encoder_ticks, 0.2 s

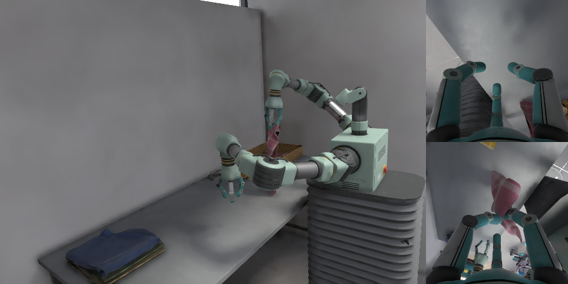R joints 130 15 -89 79 -104 126 33, 464 -26 1171, 13 7 -99, -98 15 -12, 33, tips 0 1 138, 11 9 147, -50 29 147. L joints 121 73 -108 105 -115 116 1, 424 424 950, 4 -8 -100, 99 14 3, 46, tips 0 31 147, 27 -16 147, -27 -16 147. Torso joints 252. Base. Camera -318 1409 1492, 62 -75 -24, -78 -62 -8
3523,2217,1041,2947,868,3478,2426,33,0,1,138,11,9,147,-50,29,147,3422,2877,823,3239,738,3371,2056,46,0,31,147,27,-16,147,-27,-16,147,252,0,0,2048

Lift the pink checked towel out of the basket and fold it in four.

3543,2228,1039,2941,865,3498,2470,18,0,6,135,-2,-1,139,-50,29,147,3422,2877,823,3239,738,3371,2056,46,0,31,147,27,-15,147,-27,-16,147,252,0,0,2048
